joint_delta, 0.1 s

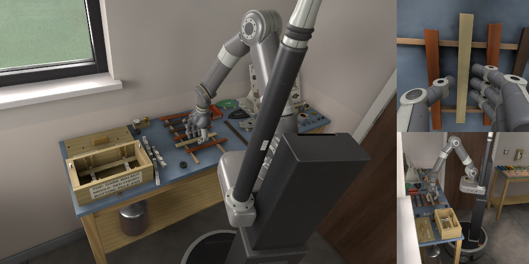R joints -24 30 4 125 -12 28 2, 452 204 29, 3 2 -100, 92 39 4, 30, tips 0 -28 176, 30 26 178, 0 25 178, -30 25 178. Torso joints 820. Base. Camera -500 416 866, 75 -17 -63, -13 -99 11

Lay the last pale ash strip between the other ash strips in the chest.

R498501499501500496502500t500500500i500499500m500499500r500500500 B500500500
